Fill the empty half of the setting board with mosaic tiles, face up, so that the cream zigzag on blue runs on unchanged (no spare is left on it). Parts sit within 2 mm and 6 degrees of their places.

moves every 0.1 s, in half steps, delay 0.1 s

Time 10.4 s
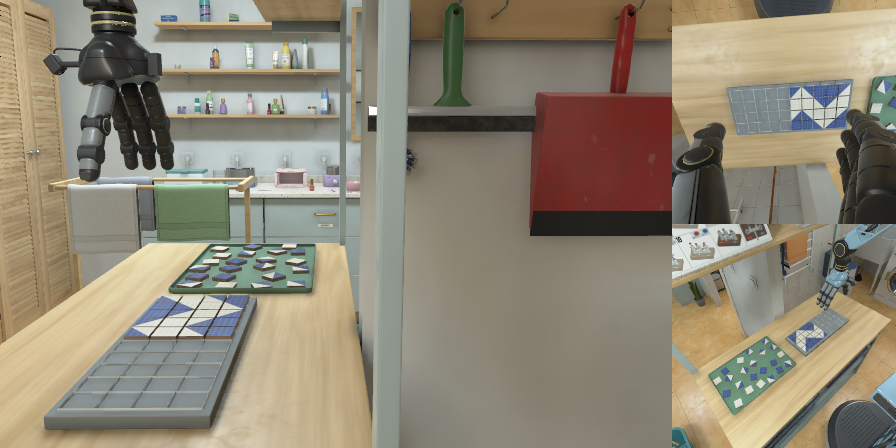C511 R421517458500600500510500599152t500408676i530590678m500590678r470590678e332373459

hold
Ri500503499r500503499
Ri500513494r500513494
Ri500520490r500520490
Ri500528483r500528483
Ri500522485r500522485
Ri500512491r500512491
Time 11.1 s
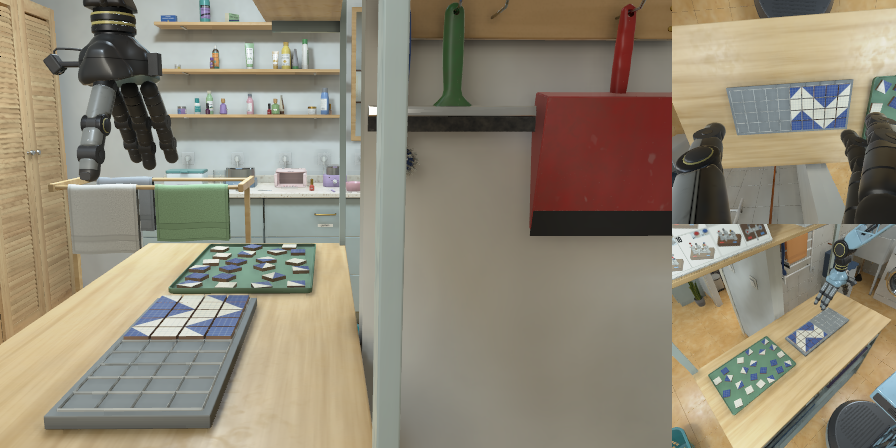C511 R421517458500600500510500599152t500407676i530618663m500590678r470618663e332373459

Ri500506494r500506494
hold
hold
R500504502t500504500m500497500
R502512506t500507500m500493500
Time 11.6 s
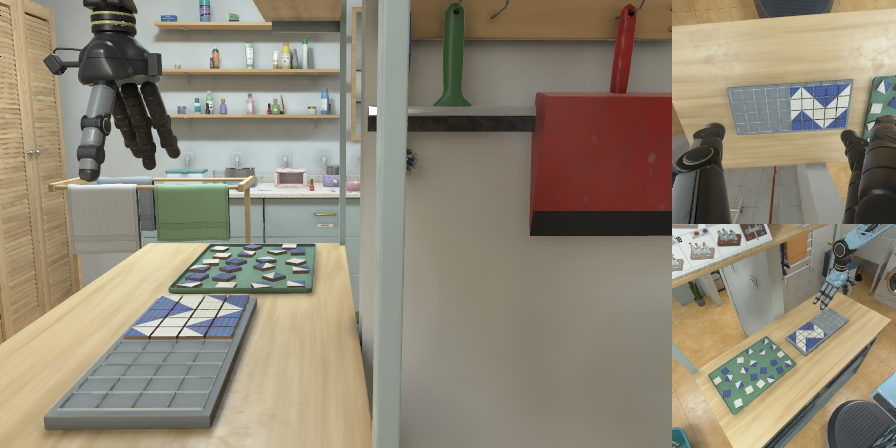C511 R421517458500600500510500599152t500408676i530619662m500589678r470619662e332373459

R507520516500498500500t500510500m500490500
R514526529t500510500m500490500
R523530547500498500500t500510499m500490499
R530532562500496500500t500508499m500490499
R534534574500496500500t500507500m500489500
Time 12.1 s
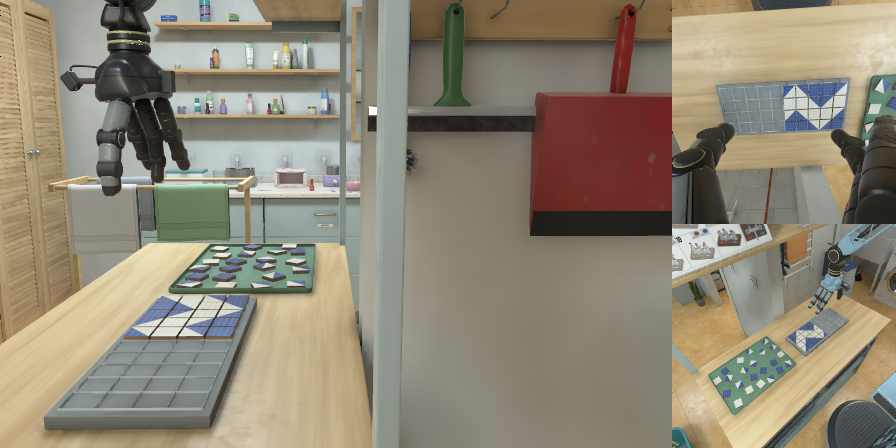C511 R425524467500600500508500600126t500423676i530619662m500573678r470619662e340377461

R537534584500496500500t500506500m500489500
R541534590502494498500t500507500m500489500
R541534592502494498500t500507500m500489500
R541532590502494498500t500508500m500489500
R541532592500494500500t500508500m500489500
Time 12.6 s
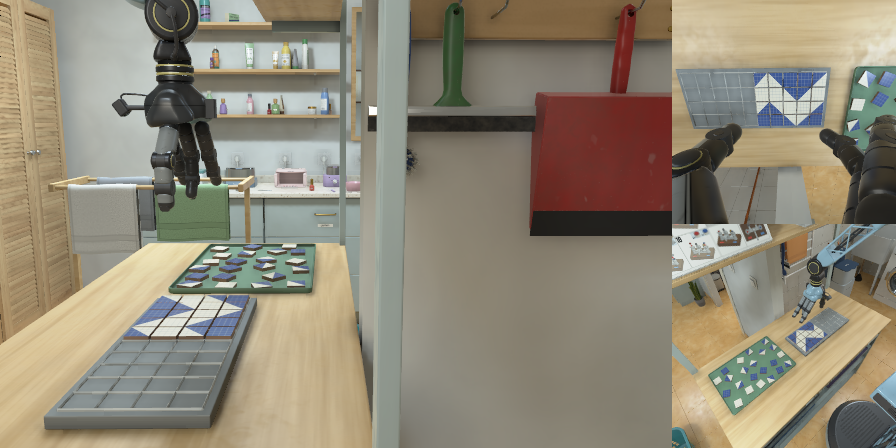C511 R435532488500600501504499600104t500431676i530619662m500558678r470619662e351383467

R543532592500494500500t500509499m500488497
R543532592502494498500t500509499m500488492
R541530592502494498500t500509500m500488488
R541528592502494498500t500509500m500490485
R543530592502494498500t500510500m500490489
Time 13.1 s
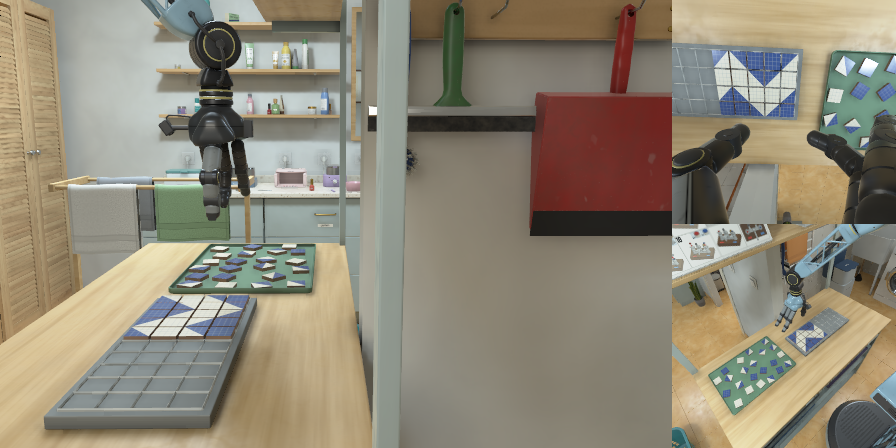C511 R447541515499600501498499600069t500444676i530619662m500537666r470619662e367396480

R543532592502494498500t500510496m500496494
R541532590502492498500t500511491m500497499
R541532592502492498500t500511486m500497500
R541534592502494500500t500511485
R541536592502494500500t500510490
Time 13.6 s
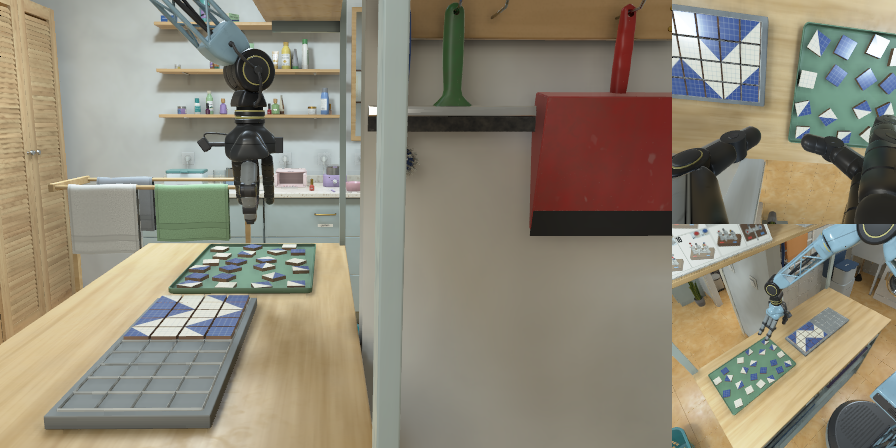C511 R459550539499600502492498600045t500462663i530619662m500530660r470619662e379410492

R541536590502494498500t500503501i500505496m500496499r500505496
R539536590502494498500t500503504i500502498m500489496r500502498
R539538590502494498500t500497500i500505495m500501500r500505495
R541542588500494498500t500501497
R541546586502494498500
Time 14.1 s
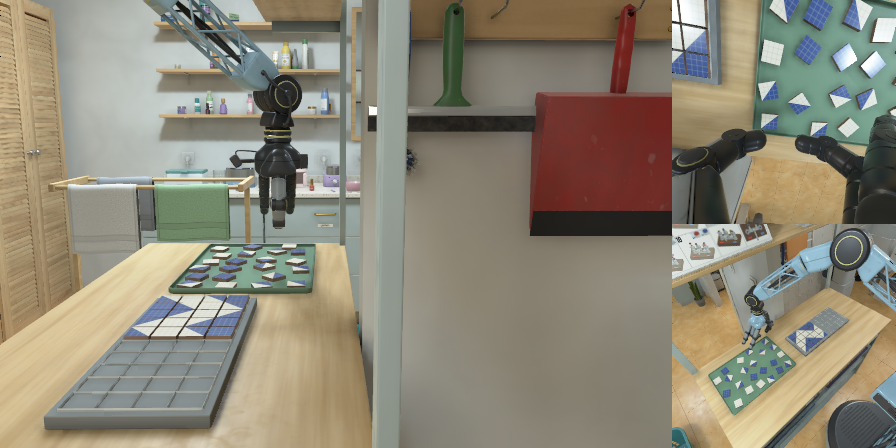C511 R468559560499600503488497599036t500466660i530619662m500525659r470619662e386425504

R539548586502496498500t500502498
R534550576502496498500t500502499i500505496r500505496
R530550566502496498500
R523548549
R516544533500498498500i500504496r500504496
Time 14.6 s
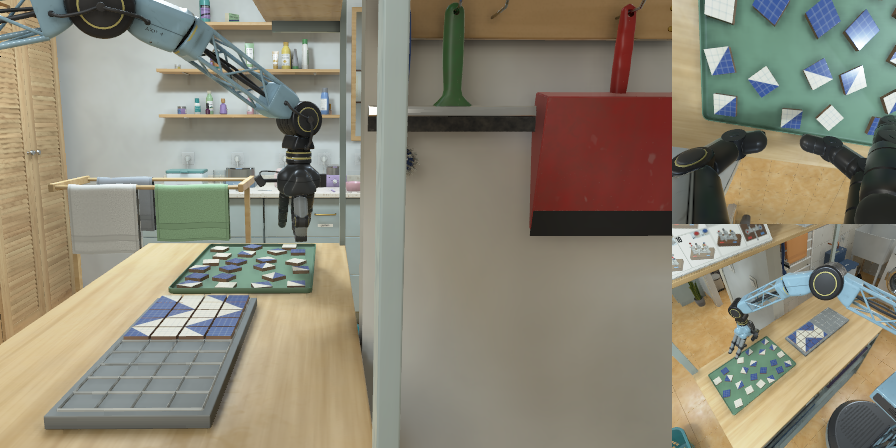C511 R478573581498600504484496599039t500468658i530622659m500530660r470622659e392453521

R511536517
R505528510
R502522504i500504496r500504496
R500518500i500503497r500503497
R500512500
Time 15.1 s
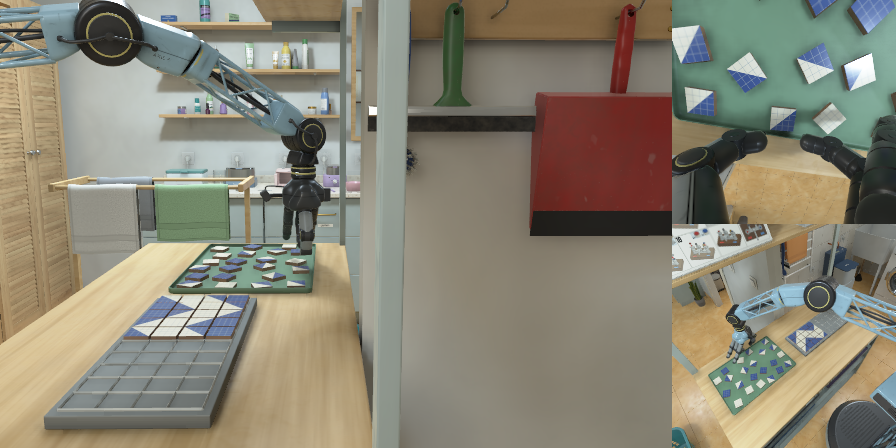C511 R479581584499600503483497598039t500468658i530621660m500530660r470621660e393461524

R500506498
R500504498
Ri500503497r500503497
hold
R500500500
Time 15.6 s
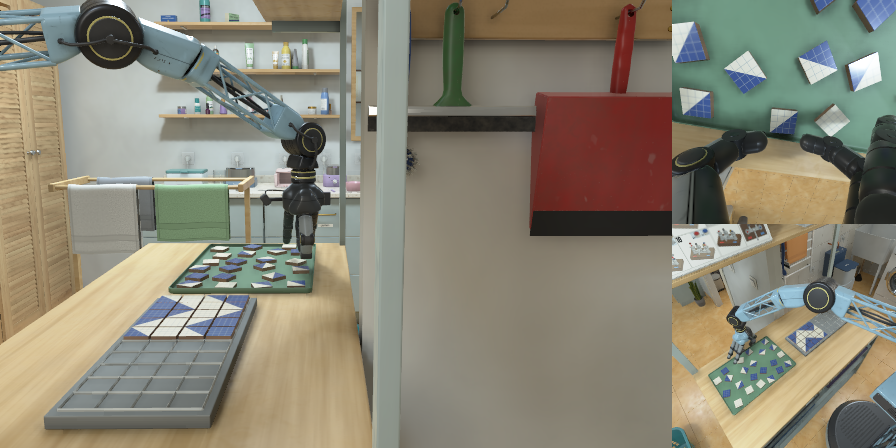C511 R479582584499600503483497598039t500468658i530619662m500530660r470619662e393462524

Ri500503497r500503497
hold
Ri500503497r500503497
R496504500502504500500i500506494r500506494
R488512499502510500500
R488520497500510500500
R494526498
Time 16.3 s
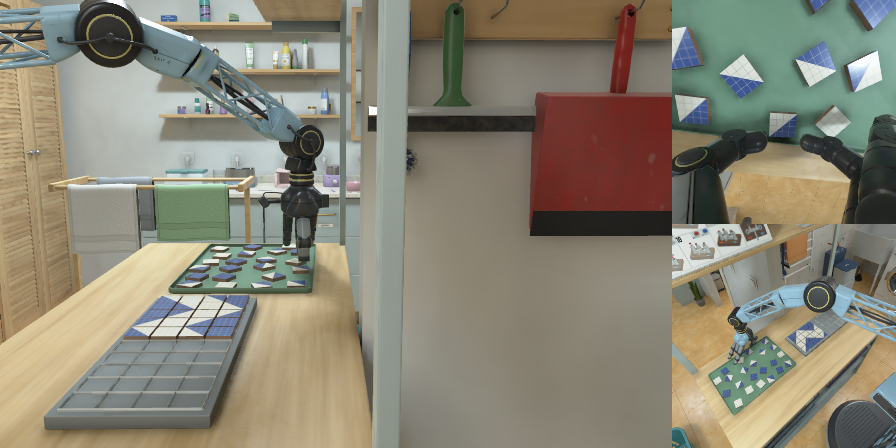C511 R478584584499600504488496599039t500468658i530619662m500530660r470619662e393461524

R498528500
R500528500
R500520498
R500512498
R500504498
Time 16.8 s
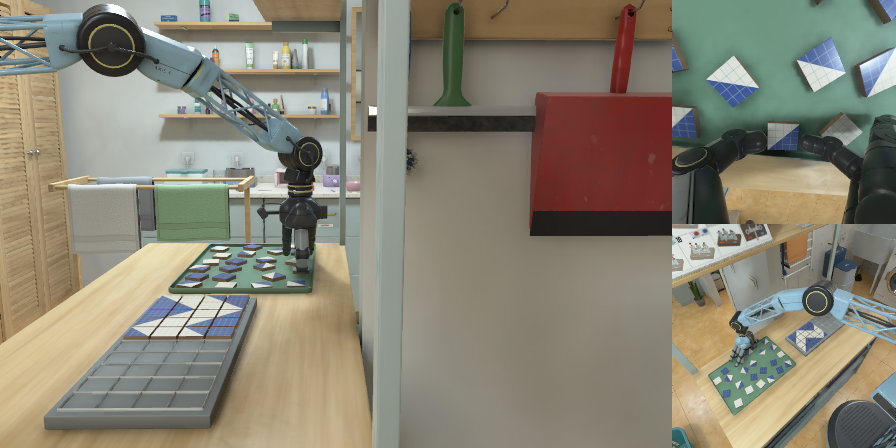C511 R478590584499600504488496599039t500468658i530619662m500530660r470619662e394465525

hold
hold
hold
Rt500504500m500496500
Rt500505500m500495500
Rt500505500
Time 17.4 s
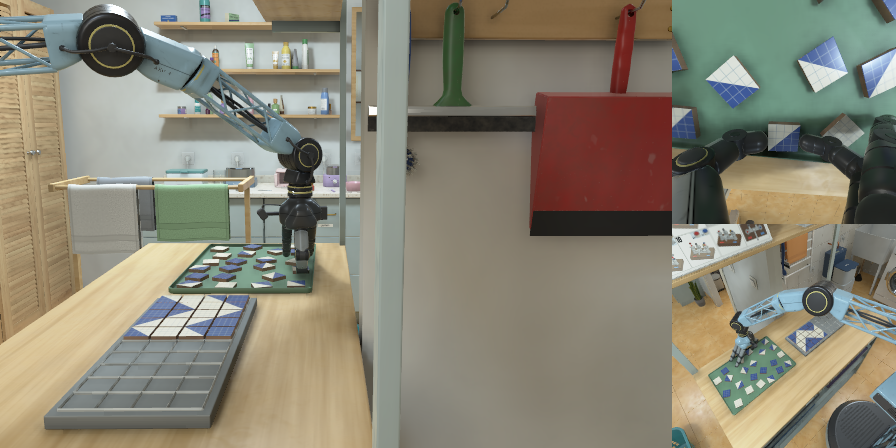C511 R478591584499600504488496599034t500470658i530619662m500527660r470619662e394465525

Rt500504500m500495500
Rt500499499m500498499
R500500500t500500499i500503498m500495498r500503498
R500500500i500499500m500496498r500499500
R500496500t500502499i500497502m500495498r500497502
R500490500t500503499i500495504r500495504
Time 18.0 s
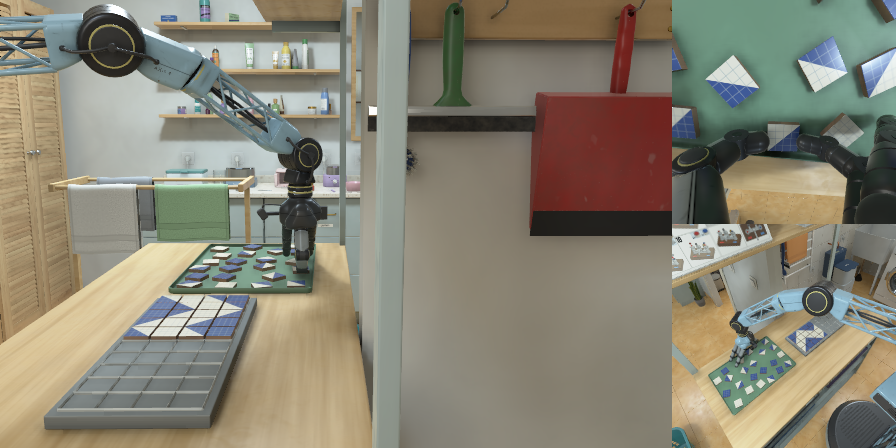C511 R478590584499600504488496599032t500470658i530619662m500525660r470619662e394465525

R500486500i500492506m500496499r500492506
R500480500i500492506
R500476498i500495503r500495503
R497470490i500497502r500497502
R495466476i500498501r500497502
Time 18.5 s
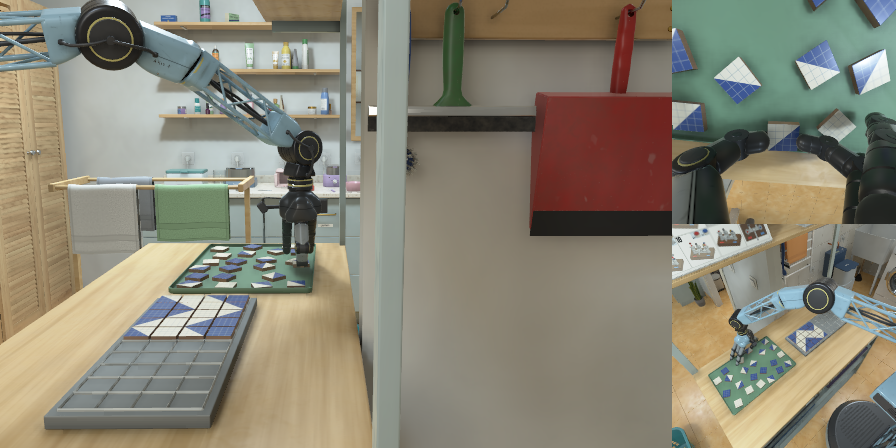C511 R478586584500600504488496599031t500470658i530610669m500525660r470610668e393462524

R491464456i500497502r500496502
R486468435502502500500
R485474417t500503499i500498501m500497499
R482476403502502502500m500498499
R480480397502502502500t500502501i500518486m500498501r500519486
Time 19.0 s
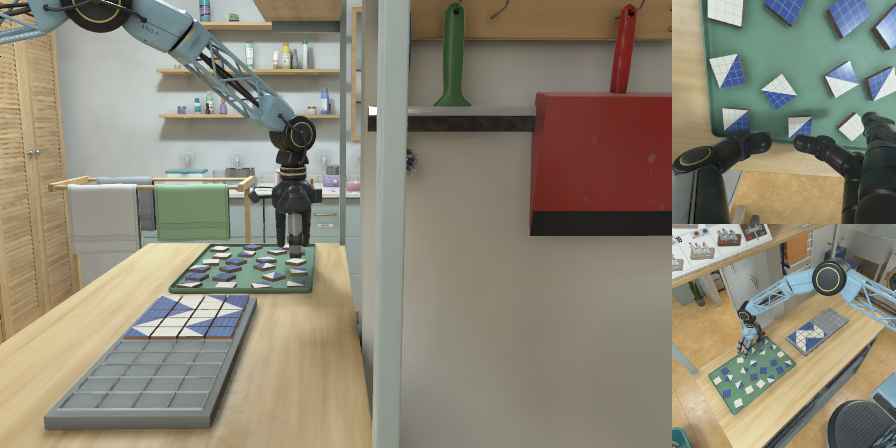C511 R475578568500600505489495599024t500473657i530606671m500521659r470605671e393447514

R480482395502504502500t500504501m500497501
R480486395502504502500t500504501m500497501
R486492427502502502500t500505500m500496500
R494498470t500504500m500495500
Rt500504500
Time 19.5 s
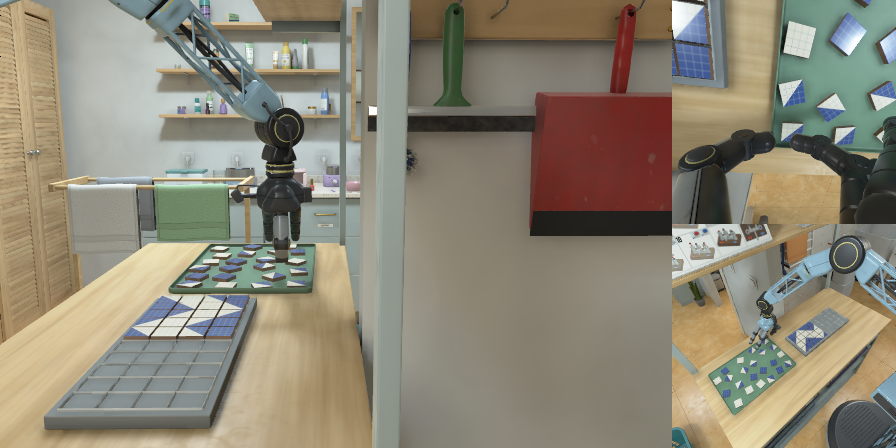C511 R470574545500600507492493599014t500479658i530624657m500516660r470624657e391433495

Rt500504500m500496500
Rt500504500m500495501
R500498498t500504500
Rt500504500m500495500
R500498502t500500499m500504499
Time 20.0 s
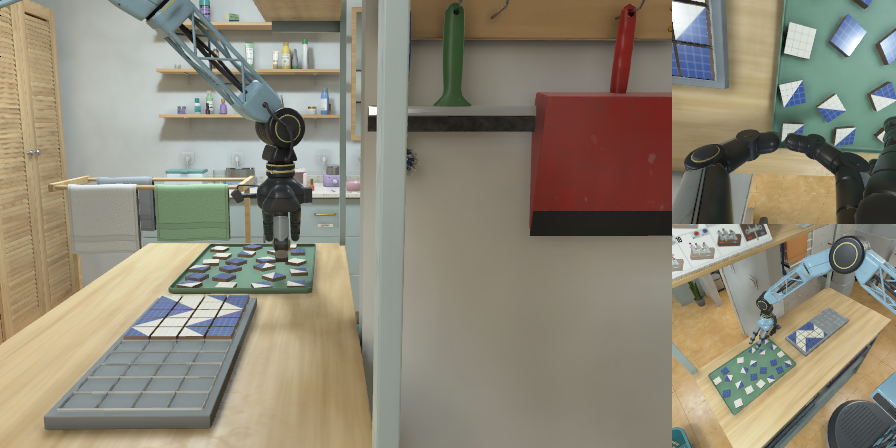C511 R470575545499600507492493599003t500484658i530624657m500510661r470624657e391434496

R503490516500498500500t500496499m500508499
R506482532t500492500m500512500
R507482548498496500500t500489501m500512501
R507492552498494500500t500488501m500512501
R509500554498494500500t500490501m500509500
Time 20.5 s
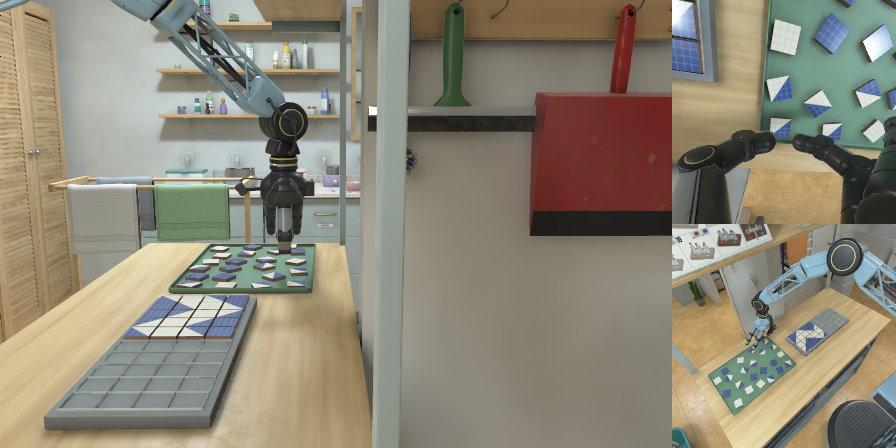C511 R472572554499600506489494599026t500474658i530624657m500524660r470624657e391435501

R509504552498496500500
R509506552498496498500
R509508552500494498500t500499499
R509510554500494498500m500501500
R509514552498494500500
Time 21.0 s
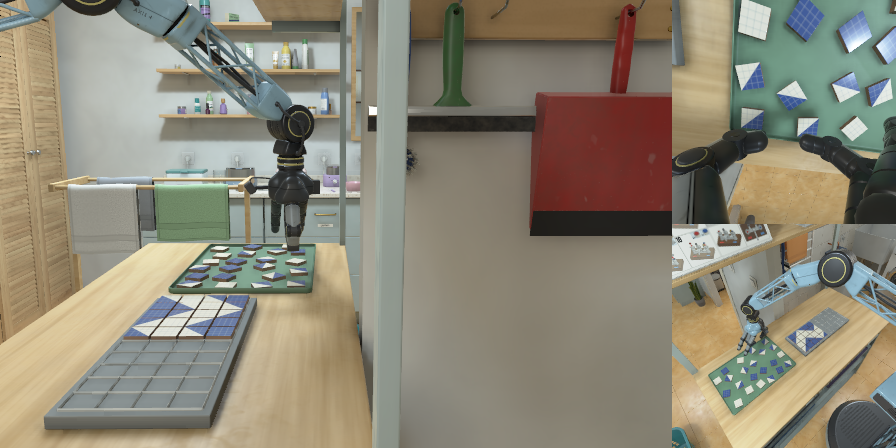C511 R474573568499600505484495599037t500468658i530624657m500529660r470624657e392443511

R509518552
R509522548500496498500
R506520536500496498500
R503516522
R503512510
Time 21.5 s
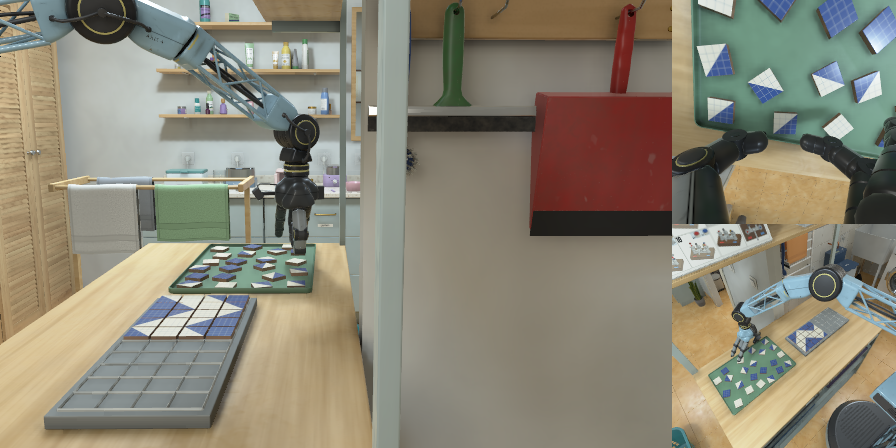C511 R476578578499600504481496598038t500468658i530624657m500530660r470624657e393452519

R500510504
R500510500
R500510500
R500510500
R500508500
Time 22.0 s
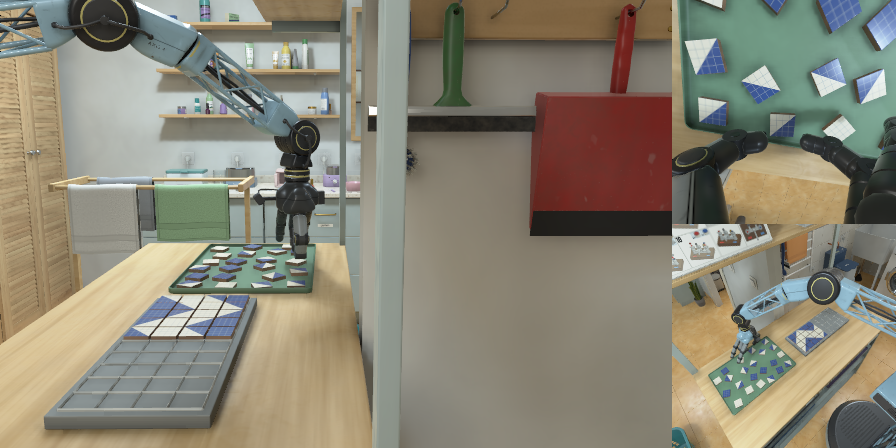C511 R476581579499600504481496598038t500468658i530624657m500530660r470624657e393455520

hold
R500502500
hold
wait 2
R500520498
R502540498
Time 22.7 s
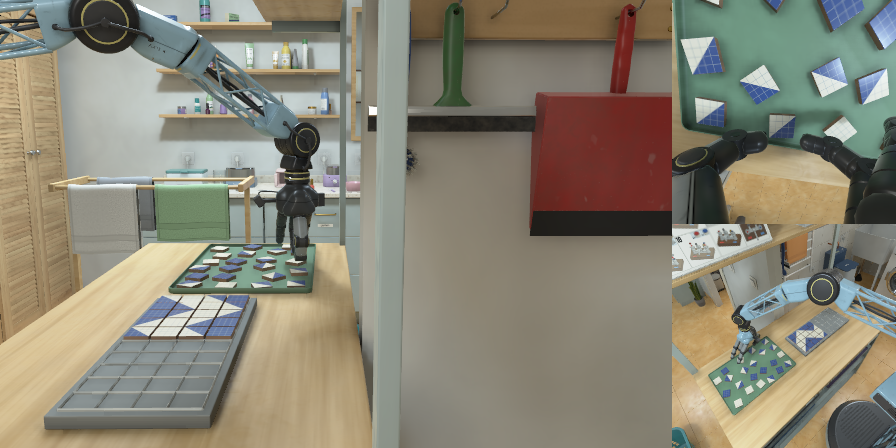C511 R476582579499600504481496598038t500468658i530624657m500530660r470624657e393455520

R502546498
R502532500
R498518498
R500508498
hold
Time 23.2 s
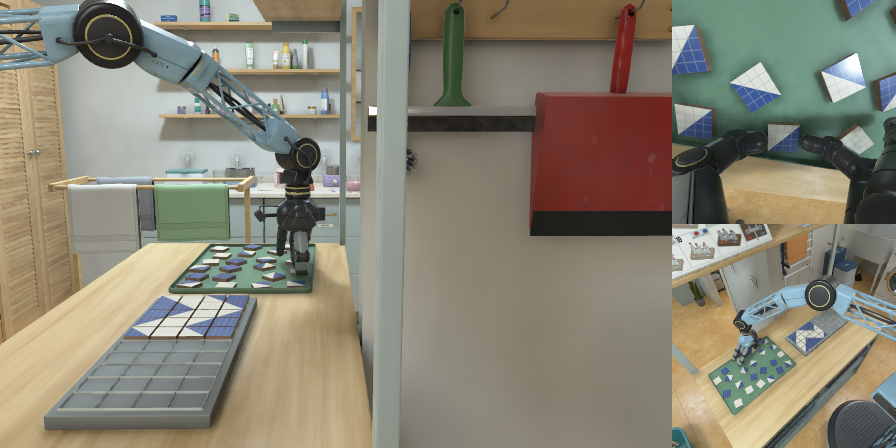C511 R476591579499600504481496598038t500468658i530624657m500530660r470624657e394462521

hold
R500498500
hold
Rt500502500m500498500
Rt500505500m500495500
Rt500505500m500495500
Rm500495500
Rt500500499i500499501m500498499r500499501
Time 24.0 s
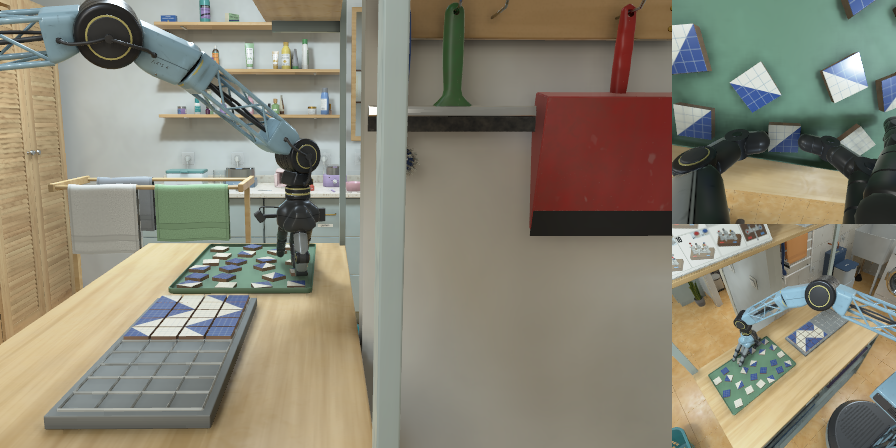C511 R477591579499600504481496598033t500471658i530624657m500527660r470624657e394462521

Rt500501499i500496504m500496498r500496504
Ri500494505r500493505
R500498500t500502499i500492506m500496498r500492506
R500496500i500492506r500492506
R500490500i500492506m500496499r500494504
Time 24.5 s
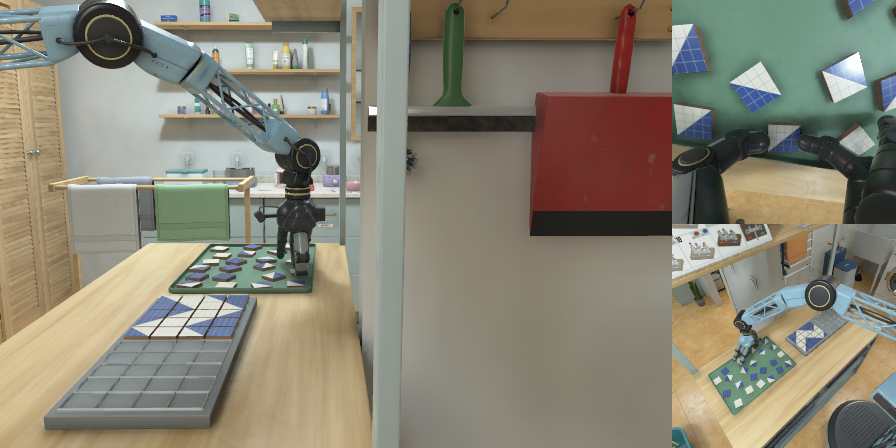C511 R477591579499600504481496598032t500471658i530619662m500526660r470618662e394462521

R500484500r500494504
R500476498i500493505r500494504
R498472496i500494504
R495468484500502500500i500495503r500496503
R494464468r500496503
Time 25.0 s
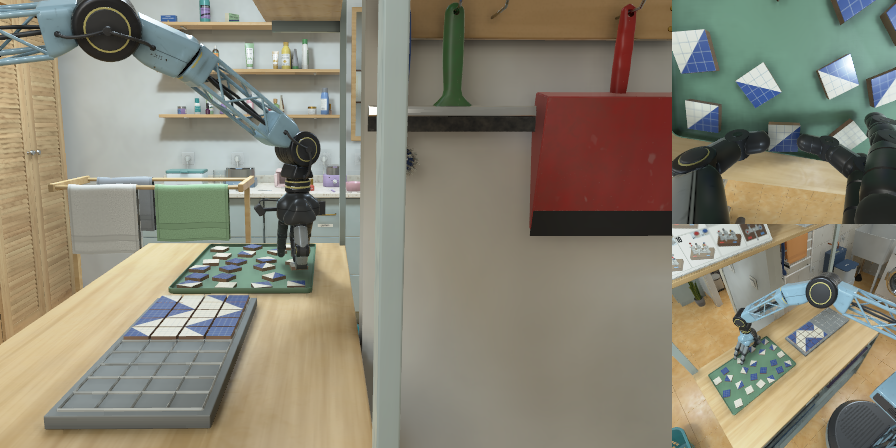C511 R476586578499600504481496598032t500471658i530608670m500526660r470609669e394456519

R491464444502502502500
R486468425502504502500
R483474405502504502500
R480476395502504500500
R480480389502504502500
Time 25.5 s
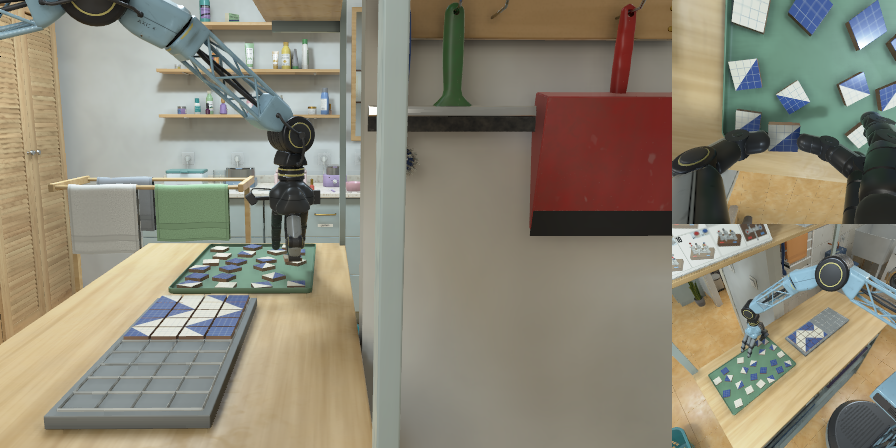C511 R473578560500600505484495599032t500471658i530606671m500526660r470605671e393440504

R480484389502506502500
R480488389502506502500
R480488391502504502500
R480490389504504502500
R478492389504506502500
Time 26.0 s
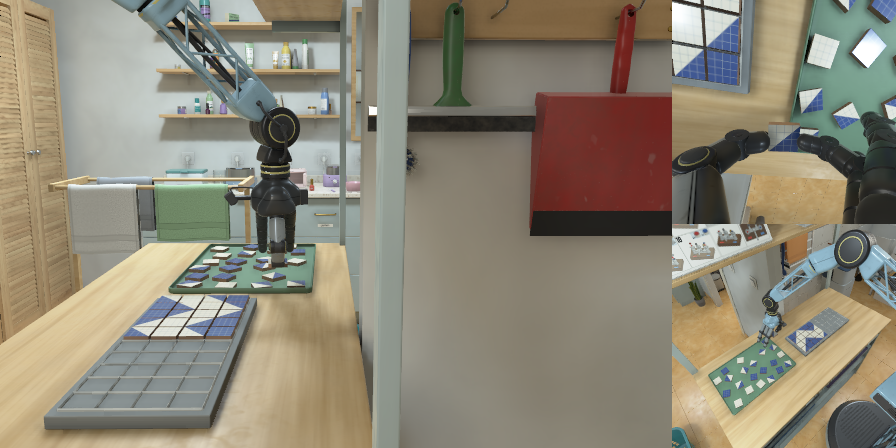C511 R468574531500600508488492599032t500471658i530606671m500526660r470605671e389428484

R478494389502506502500
R480494389502506502500
R480498389502506502500
R479498387502504502500
R478500389502504502500
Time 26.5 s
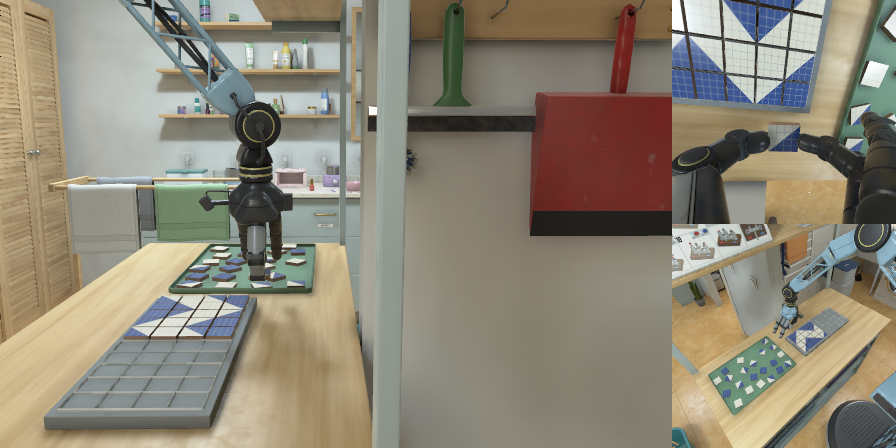C511 R462573502499599511493489599032t500471658i530606671m500526660r470605671e384422464

R478502391502506500500
R480506391502506500500
R480508391502504502500
R482510401502504502500
R483512413
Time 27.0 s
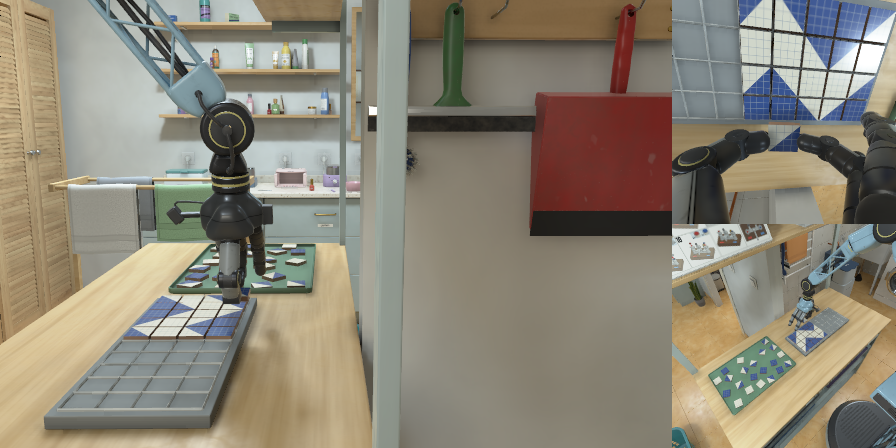C511 R456574473499599513497487599032t500471658i530606671m500526660r470605671e379421445

R486514433502502500500
R489516449
R494518464500502500500
R497520480
R498518492
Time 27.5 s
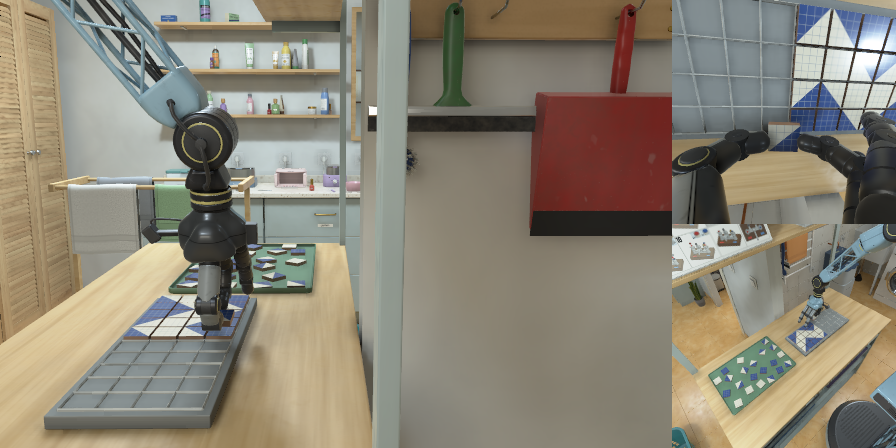C511 R454578459500599514499486599032t500471658i530606671m500526660r470605671e377424437

R500514496
R500510498
R500508500
hold
hold
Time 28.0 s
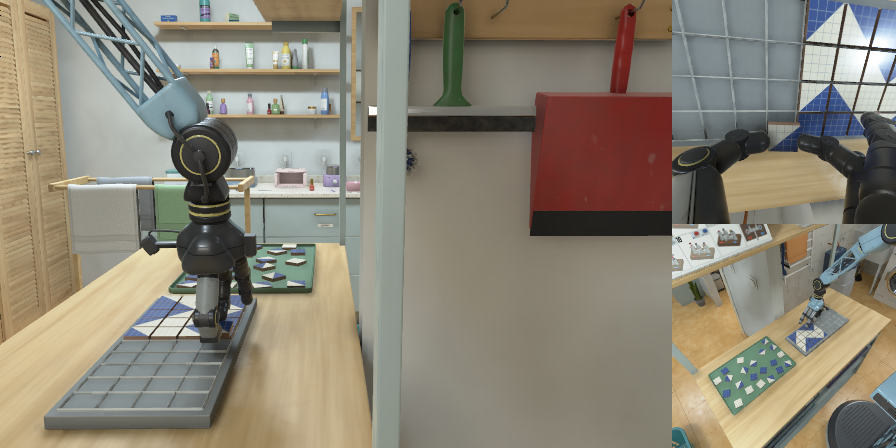C511 R453581458500599514499486599032t500471658i530606671m500526660r470605671e378426436

hold
R494506498500498500500
R490512499i500501500r500501499
R492516498500498500500i500502499m500497499r500502499
R496518500r500503498
R500518500i500502499
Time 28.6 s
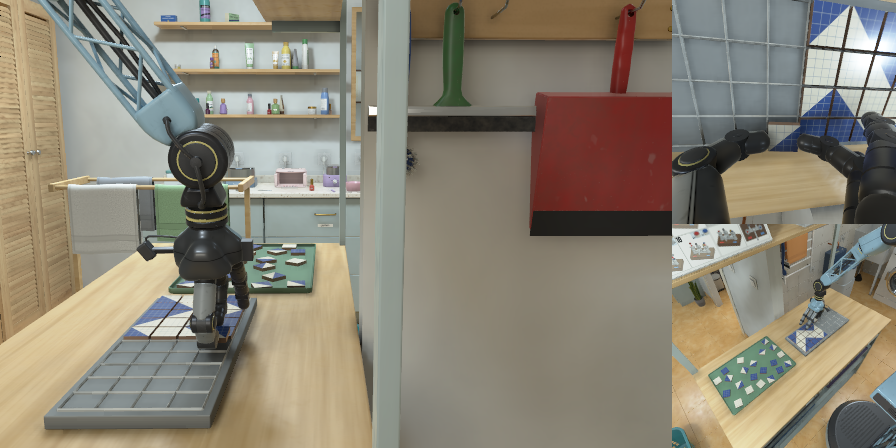C511 R452584458500599514498486599032t500471658i530607670m500526660r470606670e378427436

R500516500i500502499r500502499
R500510500
R500506500i500501499r500501499
Rr500501499
hold
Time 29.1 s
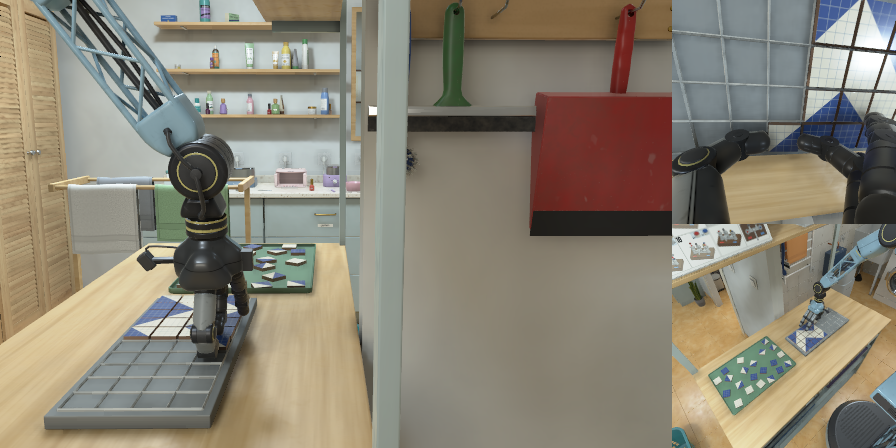C511 R452587458500599514498486599032t500471657i530609669m500526661r470609669e379429436

hold
Rt500501500m500498499
R500500500498500500500t500499500m500499500r500499500
Rm500501500
R500500500498500500500
R500498500t500498500m500502500
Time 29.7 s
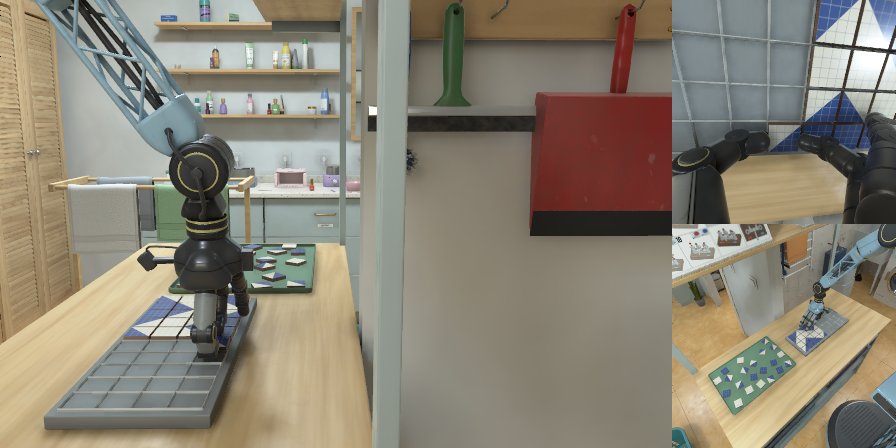C511 R452587458500599513498487599032t500471657i530610668m500527661r470608668e380429437

R500496500t500498500m500503500
R498490500i500503498m500503500r500504498
R498484500i500509494r500510494
R500478500i500511492r500512492
R500472504t500499501i500510492r500510492
